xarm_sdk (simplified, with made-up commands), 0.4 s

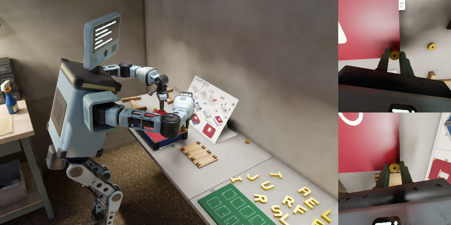R 516 -293 947, 0 0 -100, 99 16 0, 25. L 516 -9 947, 0 0 -100, 30 96 0, 25. Base. Camera -266 -1352 1842, 46 73 -51, 85 -53 1
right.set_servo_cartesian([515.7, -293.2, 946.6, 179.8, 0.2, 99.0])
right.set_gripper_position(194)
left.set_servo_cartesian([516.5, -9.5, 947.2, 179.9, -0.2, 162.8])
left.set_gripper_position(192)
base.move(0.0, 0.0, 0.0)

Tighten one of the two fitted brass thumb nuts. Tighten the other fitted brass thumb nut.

right.set_servo_cartesian([516.5, -293.6, 946.7, 179.8, 0.2, 101.7])
right.set_gripper_position(310)
left.set_servo_cartesian([517.8, -9.0, 946.2, 179.9, -0.2, 165.6])
left.set_gripper_position(270)
base.move(0.0, -0.1, 0.0)
